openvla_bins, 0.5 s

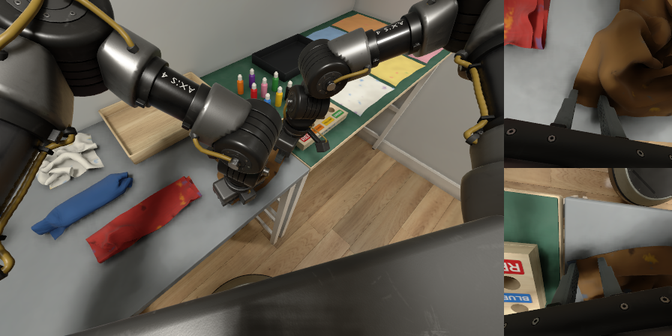R 90 -41 637, -15 49 86, -49 72 -50, 31. L -40 73 558, -12 41 91, 83 -46 32, 32. Base. Head -14 55. Camera 514, 0 -57 -82

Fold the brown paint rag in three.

127 130 127 128 128 128 51 128 128 128 127 128 128 53 128 128 128 128 128
